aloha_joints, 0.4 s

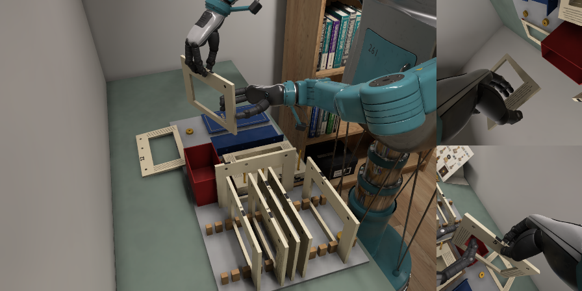R joints 107 25 -92 81 78 -66 41, 590 -76 347, 0 0 -100, 94 34 0, 3, tips 15 38 124, 24 55 126, 6 56 125. L joints 87 14 -116 108 -17 -83 25, 548 7 266, 93 37 -3, -37 93 0, 45, tips 15 -17 124, 23 -77 125, 6 -77 125. Torso joints 400. Base. Camera 756 698 748, -18 -75 -64, -96 28 -5
[1.526, 0.236, -2.021, 1.876, -0.294, -1.453, 0.435, 0.47, 0.015, -0.017, 0.124, 0.023, -0.077, 0.125, 0.006, -0.077, 0.125, 1.861, 0.437, -1.611, 1.422, 1.359, -1.146, 0.718, 0.03, 0.015, 0.038, 0.124, 0.024, 0.055, 0.126, 0.006, 0.056, 0.125, 0.400, 0.000, 0.000, 0.000]

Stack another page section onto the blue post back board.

[1.525, 0.233, -2.018, 1.873, -0.289, -1.460, 0.431, 0.33, 0.015, -0.026, 0.124, 0.023, -0.069, 0.125, 0.006, -0.068, 0.125, 1.862, 0.437, -1.611, 1.422, 1.360, -1.147, 0.717, 0.00, 0.017, 0.057, 0.117, 0.022, 0.045, 0.122, 0.006, 0.049, 0.121, 0.400, 0.000, 0.000, 0.000]
